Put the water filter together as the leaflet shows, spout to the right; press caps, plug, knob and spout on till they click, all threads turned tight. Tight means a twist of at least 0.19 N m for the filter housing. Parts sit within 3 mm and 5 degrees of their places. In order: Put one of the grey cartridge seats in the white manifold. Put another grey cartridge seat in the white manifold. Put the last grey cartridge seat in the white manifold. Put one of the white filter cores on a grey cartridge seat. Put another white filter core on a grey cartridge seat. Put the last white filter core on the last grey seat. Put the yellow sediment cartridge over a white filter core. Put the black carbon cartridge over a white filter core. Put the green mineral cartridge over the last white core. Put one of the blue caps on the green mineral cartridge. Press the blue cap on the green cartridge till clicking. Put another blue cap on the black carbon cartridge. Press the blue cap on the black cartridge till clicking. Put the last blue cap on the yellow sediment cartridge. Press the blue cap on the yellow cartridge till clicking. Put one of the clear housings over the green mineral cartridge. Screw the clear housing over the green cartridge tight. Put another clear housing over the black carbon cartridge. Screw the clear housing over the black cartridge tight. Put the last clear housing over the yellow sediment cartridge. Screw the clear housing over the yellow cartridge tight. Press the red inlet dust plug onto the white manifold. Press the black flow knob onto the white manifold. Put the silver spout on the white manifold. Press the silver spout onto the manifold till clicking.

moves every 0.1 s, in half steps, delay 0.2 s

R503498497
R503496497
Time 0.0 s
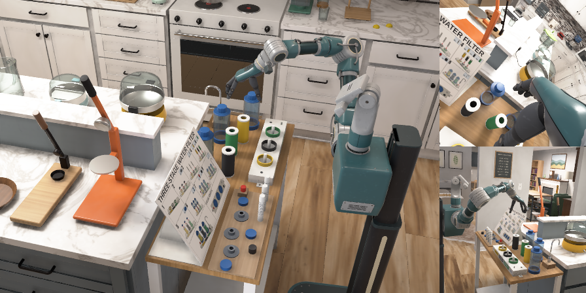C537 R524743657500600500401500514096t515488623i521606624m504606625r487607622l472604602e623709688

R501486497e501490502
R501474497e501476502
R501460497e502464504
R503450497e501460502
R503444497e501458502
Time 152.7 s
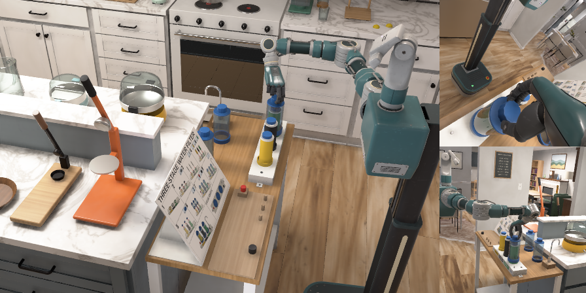C537 R562773705499600500517500402034t516521624i524570625m506571625r490543556l478542551e632722708

R502496495500612500500
R502496495501614502500e601498486
R502496495501612502500
R502496495501606502500e575498482
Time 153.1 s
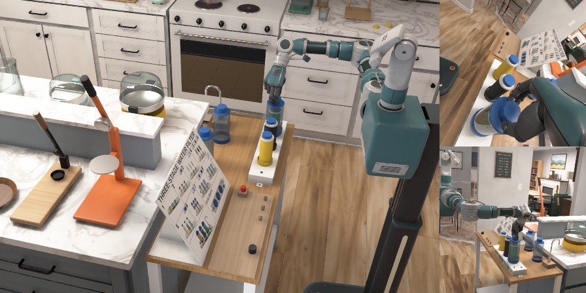C537 R562773704500600500449500414034t515521624i524570625m506571625r490543556l478542551e649722707

R502498495501600502500
R502498495501592502500
R502498495501586502500
R502498495503584501500t504521495i498488497e510498498
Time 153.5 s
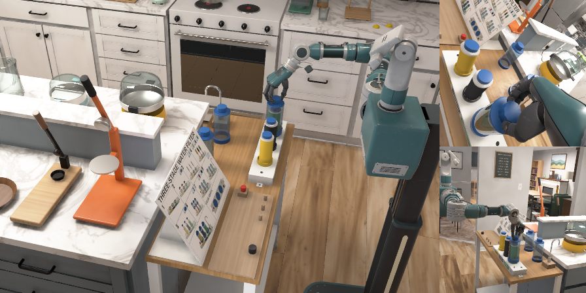C537 R562774704500600501404500471034t514521624i524570625m506571625r490543556l478542551e665721704

R502498495502586499500
R502498495502588499500
R502500495502598499500
R501500497502608499500
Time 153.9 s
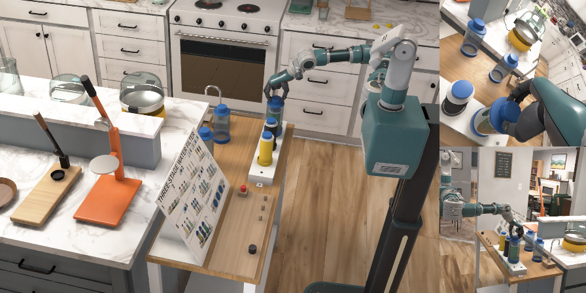C537 R562774704500600500404500529034t514522624i524570625m506572625r490543556l478542551e667720703

R501500497502614499500t505520495
R501502497501614497500
R501502497501614497500
R501502497501610497500
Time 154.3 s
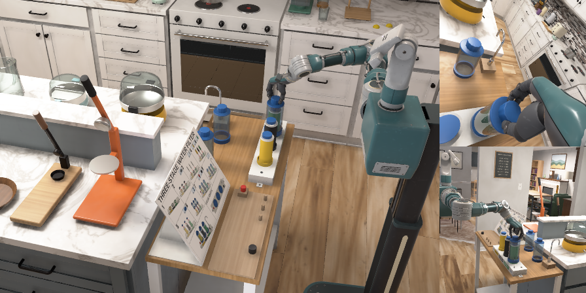C537 R562774705500600500447500585034t515522624i524570625m506572625r490543556l478542551e655721706

R501502497501576497500
R503500497
R503500497
hold
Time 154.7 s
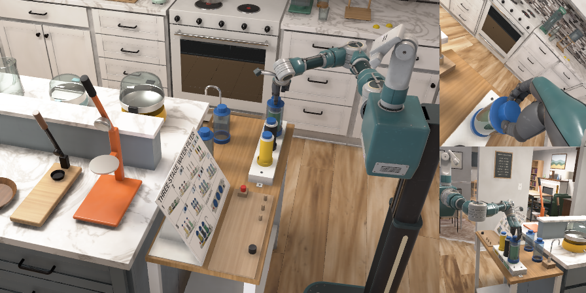C537 R561774705500600500514500599034t515522624i524570625m506571625r490543556l478542551e635724708

hold
R501498497500500500500
hold
hold
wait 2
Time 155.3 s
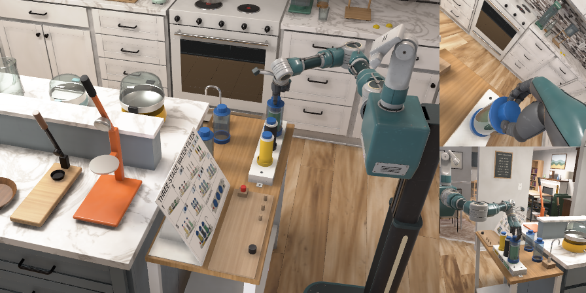C537 R562774705501600500516500599034t516521624i524570625m506571625r490543556l478542551e634724708

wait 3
R501500497t501516497i498491498m500491498
R500502496t500505499i499497499m500497499
Rt500499500i500501500m500501500
R502502495500494500500m500501500
R502500495500458500500t501498500i500501500m500502500
R503500497500418500500t500498500i500502500m500502500
R505496496501396502500t500496500i500505500m500504500r500499501l500499501
R505494496501390502500t499497500r500499502l501498504
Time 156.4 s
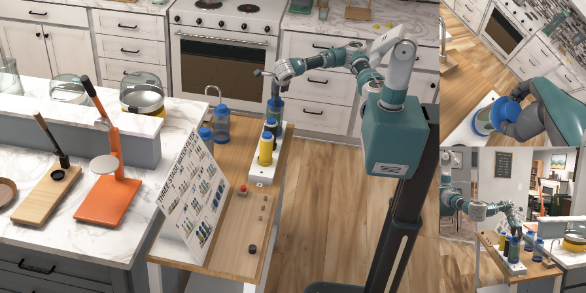C537 R561774705501600500499500600039t516519624i524573626m506574626r490543556l478542551e637724708

R505494496500388500500m500502500r500498506l500499503
R504496498500390500500r500499504l501498505e595484478
R502496499499398503500r500499507l500500503
R502496499499406503500r500499505l500500503
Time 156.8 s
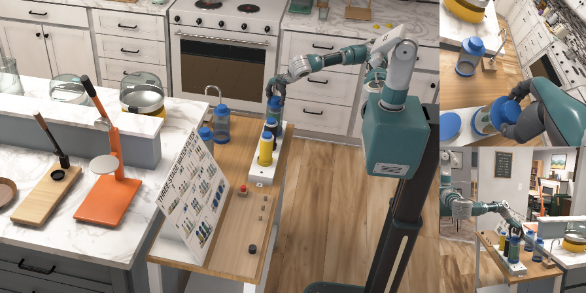C537 R562774704502600500430501572046t516516624i524577626m506577626r490541560l478541554e657720706

R502498499499412503500r500499503l500500502
R500498500499416503500r500500502
R500498500499418503500
R501498497498416501500l501500501
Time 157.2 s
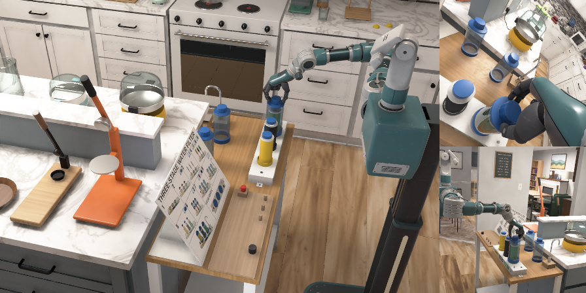C537 R562774704501600501401501515046t516516624i524577626m506577626r490540565l478540558e667718703

R501498497500412500500
R501498497500406500500
R501498497500398500500l500499501
R501500497500392500500
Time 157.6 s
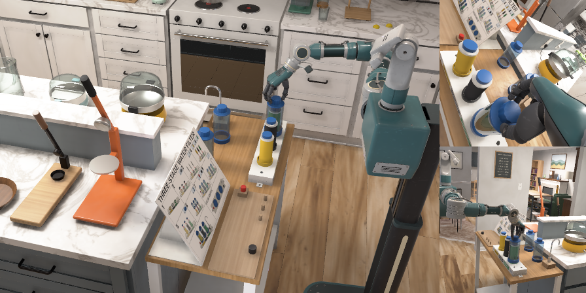C537 R562773704500600500409500457046t515516624i524577626m506577626r490541566l479540559e664719704

R501498497500388500500
R501500497500388500500
R502500499499388498500
R504500498501390497500e398510501
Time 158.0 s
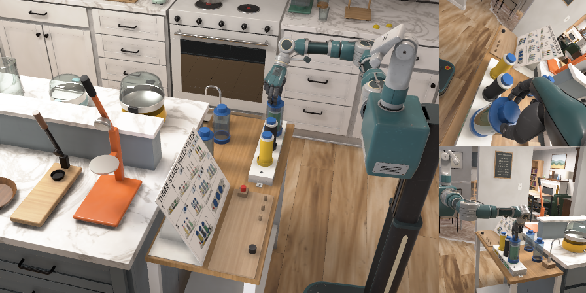C537 R562773704499600500462500407046t515516624i524577626m506577626r490541566l479539560e648722707

R504500498501390497500
R504498498502398499500
R504500498502416499500e438500492
R504500498504432498500
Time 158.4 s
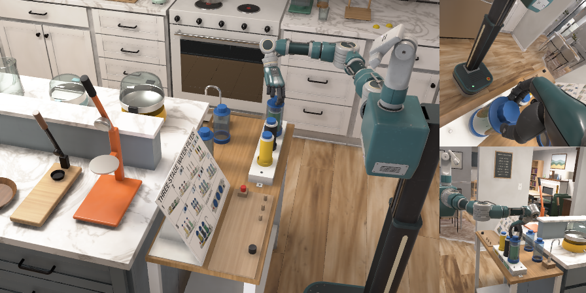C537 R562773705499600499536499407046t515516624i524577626m506577626r490541566l479539560e629724708

R502500499504440498500
R502500499501456497500
R502496499502478499500e482464495
hold
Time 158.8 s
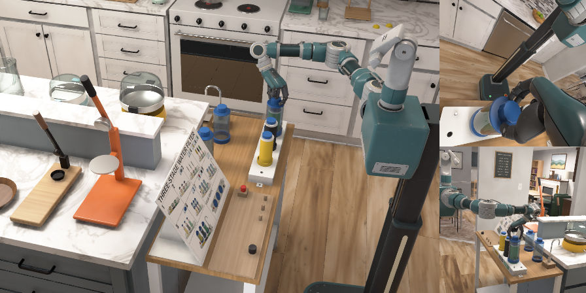C537 R562774705500600499575500434046t515516624i524577626m506577626r490541566l479539560e620722706

hold
hold
hold
R501498497500502500500t500501500i500498500m500498500
R503498497500504500500t500505500i500495500m500494500
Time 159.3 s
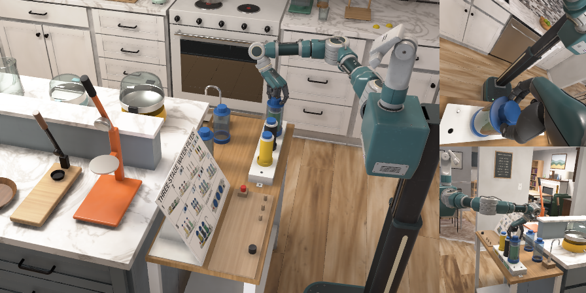C537 R562774705500600500578500437046t515516624i524577626m506577626r490541566l479539560e618718705

R503498497500504500500i500495500
R503500497500506500500t499505500i500494500m500494500
R501498497500508500500t499499500i500494500m500499500
R501498497500516500500t499500500i500499500m500498499
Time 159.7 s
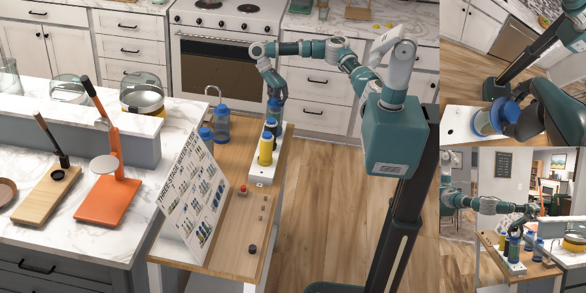C537 R562774705500600499577500436038t516520624i524573626m506573626r490541566l479539560e618718706

R503498497501552502500t501509499i499497499m500495498r500500499l500500499
R503498497501592502500t501517497i498492498m500491497r500500497l501500497
R505498498500616500500
R505498498500620500500t502517496i499490498m500491497r500500497l501501497
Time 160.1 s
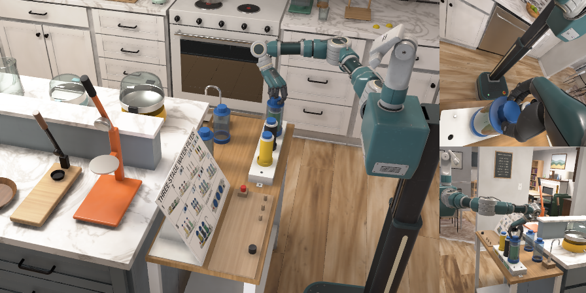C537 R562774705500600500559500419036t514521624i524571626m506572625r490540566l479539559e620718706

R505496496501620502500t503519496m500490497r500500497l501500497
R505496496501620502500t504520495i499489497m500489496l500500498
R505496496501620502500r500500497l500500498
R504496494501620502500m500489497r500500497l500500498
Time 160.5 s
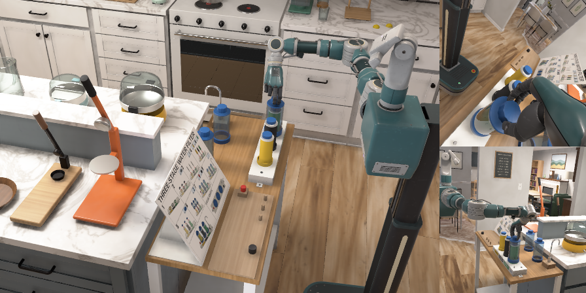C537 R562774705500600500481500402034t513521624i524570625m506571625r490540562l479539555e638721708

R502496495501618502500
R502496495499612503500t505520495r499501497l500501498
R502496495499604503500
R502496495501596502500
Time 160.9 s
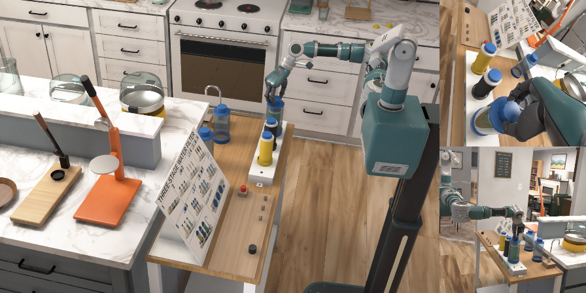C537 R562774704501600501416501446034t513522624i524570625m506571625r491540559l479539553e658723706

R502496495501590502500
R501498493501588502500m499489496r500501499l500501499
R501498493501588502500
R501498493502592499500
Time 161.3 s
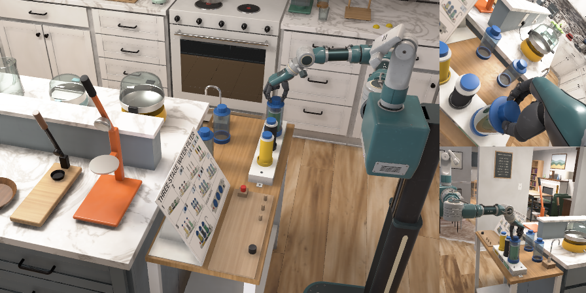C537 R562774705500600500400500509034t514522624i524571625m506571625r490541557l479540552e667721703

R499498494502600499500
R499498494502608499500
R498498496501614502500
R498500496500618500500
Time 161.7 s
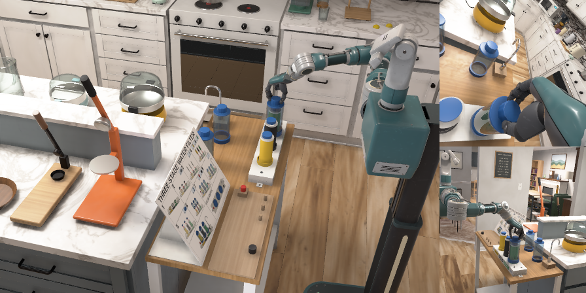C537 R562774705501600500433500574034t514522624i524571625m506571625r490542556l478541551e659721705

R498500496502620499500
R498500496502606499500
R498498496502566499500
Re471488499
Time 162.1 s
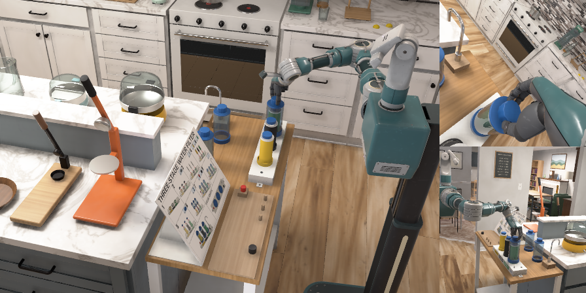C537 R562774705500600500498500600034t514522624i524571625m505571625r490542556l478541551e643722708

Re491486500
Re496486500
hold
Re497484499
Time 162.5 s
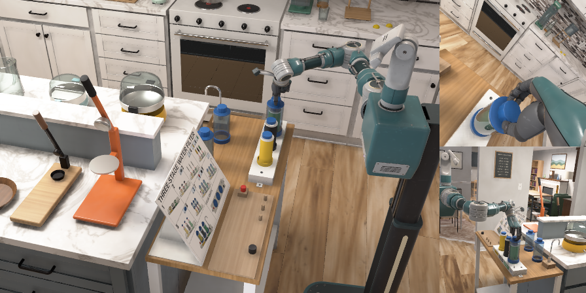C537 R562774705500600500517500599034t514522624i524571625m505571625r490542556l478541551e635724708

hold
hold
R501498497
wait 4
R498498496t503510498i499495499m500495499r500501500
Rt499500500i500499500m500499500r500500499
Rt500499500i500501500m500501500r500499500
R498498496500494500500t500499500i500502500m500502500r500499500
R500498496500458500500t501499500i500502500m500502500
R502498495500418500500t501497500i500503500m500502500r500501500
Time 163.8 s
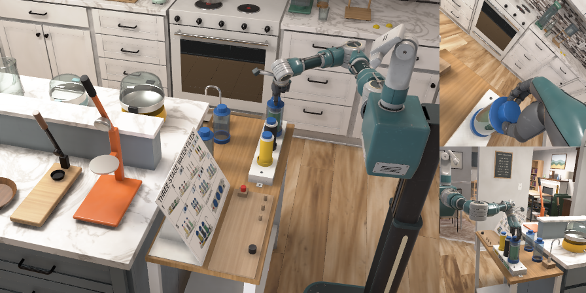C537 R562774705500600500517500599037t513520624i524572625m505572625r490542556l478541551e634723708

R507498497500394500500t500496500i500503500m500503500
R507496497500390500500t500497500
R506498498501388502500i500502500m500501500r500499502l500499501
R503498497501390502500t501500500m501500500r500500504l501497503e595492478
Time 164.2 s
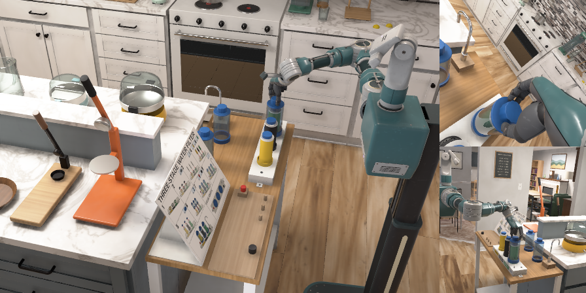C537 R561775704501600500471501596043t514518624i524575625m505576626r490542556l478541551e647722708

R501498497501398502500r500499503l501498505
R501496497499406503500r500499506
R502498499499410503500
R502498499499414503500r500500504l500501503
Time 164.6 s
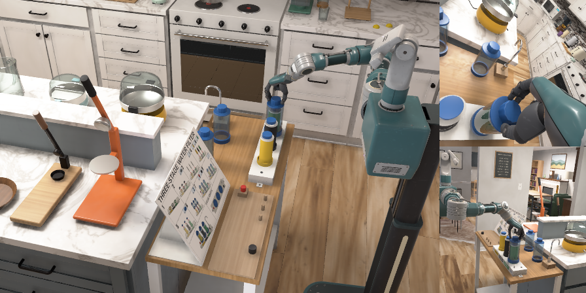C537 R562774704501600500414501551045t514516624i524577625m506577626r490541560l479539554e664720704

R502498499501414502500r500500502l500500503
R501498497500412500500r500500502
R501498497500410500500l500500502
R499498498498404501500
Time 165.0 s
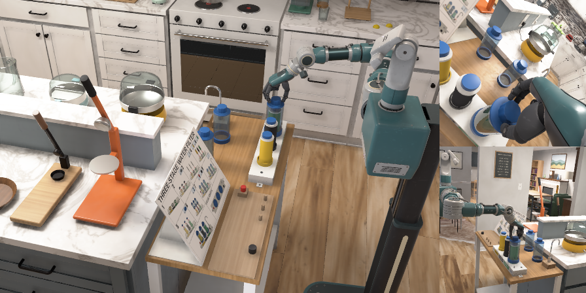C537 R562774704500600501400500493045t515516624i524577625m506577626r490540565l479539558e667719703

R499498498498398501500
R501500497500392500500
R501500497500390500500
R501500497500388500500
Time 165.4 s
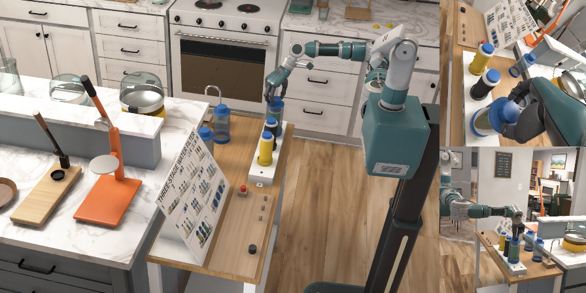C537 R562774704499600500432499427045t515517624i524577625m506577626r490540566l478539560e653721707

R503500497501388497500
R504500498501388497500e397502499
R504500498501390497500
R502500499502398499500
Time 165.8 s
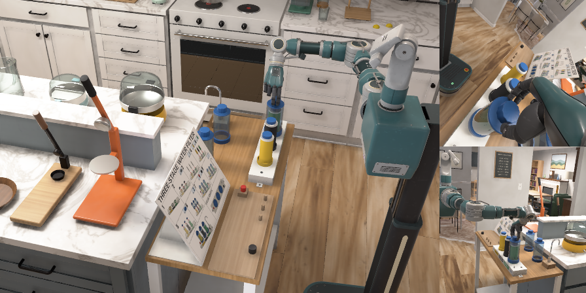C537 R562774704499600499492499400045t515517624i524577625m506577626r490540566l478539560e638723708

R504502498504412498500e438500492
R504500498504424498500
R504498498502440499500
R504500498501466497500
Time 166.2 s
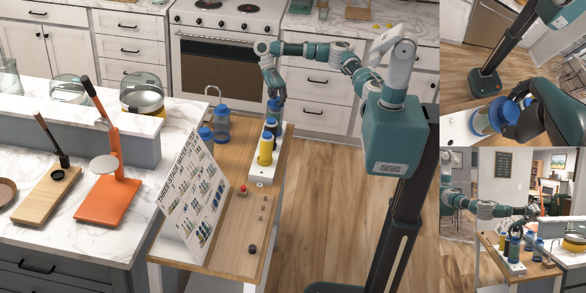C537 R562774705499600499558499418045t515517624i524577625m506577626r490540566l478539560e622723706

hold
Re494486496
hold
hold
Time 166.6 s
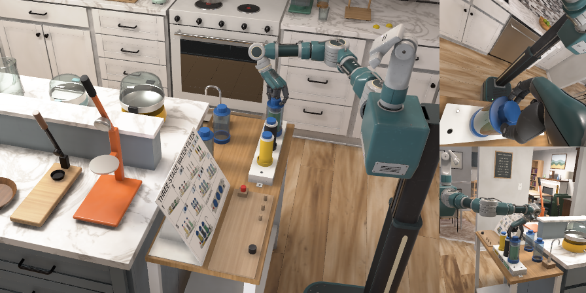C537 R562774705500600499578499437045t515517624i524577625m506577626r490540566l478539560e618720706

hold
Rt500502500i499498500m500498500
R501498497500502500500t500505500i499495500m500494500
R501498497500504500500
R503498497501506502500t500504500i500495500m500494500
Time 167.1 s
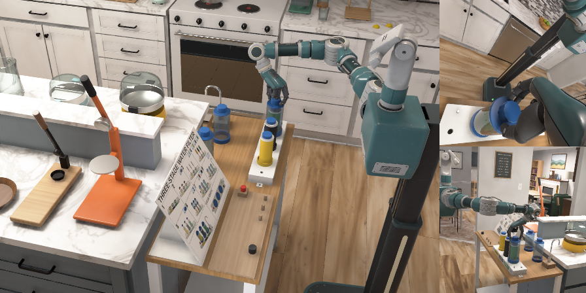C537 R562774705500600499578499437045t515517624i524577625m506577626r490540566l478539560e618718705

R503498497501508502500t500499500i500498500m500499499
R503498497500518500500t501507499i500497499m500496498r500500499l500500499
R501498497500552500500t502516496i499494498m500492497r500500497l500500497
R503498497500592500500t503523495i499491498m500490497l501500497
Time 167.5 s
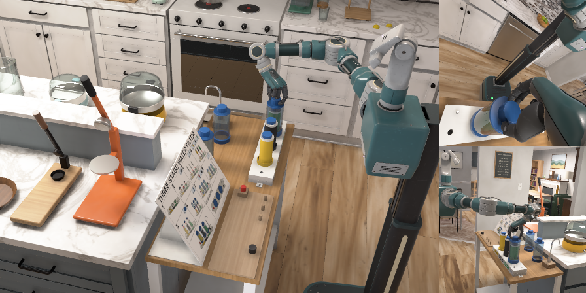C537 R562774705500600499575500434038t514519624i524572626m506572626r490540566l478539560e619719706

R505498498501614502500t502521495r500500497
R505496498501620502500i499489498m499489497r500500497l501501498
R505496496501620502500l501501498
R504496494501620502500t504520495r500500497l500500498
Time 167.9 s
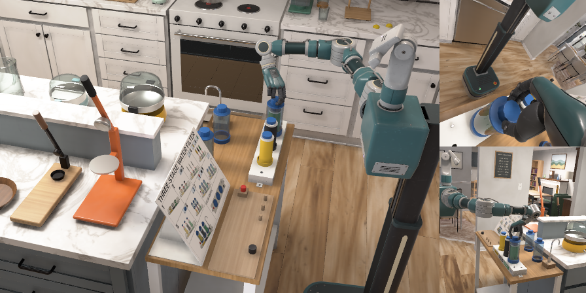C537 R562775705500600500522500403034t514522624i524571625m506571625r490540562l479539557e632721708

R504496494501620502500r500500497l500500498
R502496495501618502500
R502496495501614502500t504521495r499501498l500501498
R502496495501608502500
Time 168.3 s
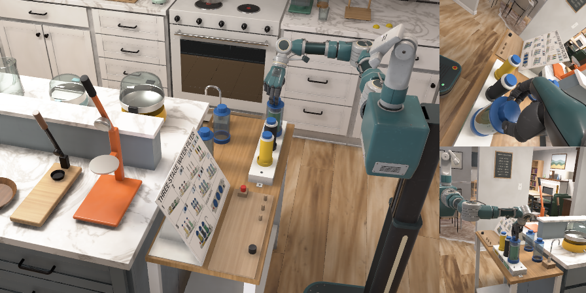C537 R562775705500600500443500418034t514522624i524571625m506571625r491540559l479540554e654723707

R502496495501600502500
R502496495501594502500r500501498l500501499
R501496493501590502500
R501498493501588502500
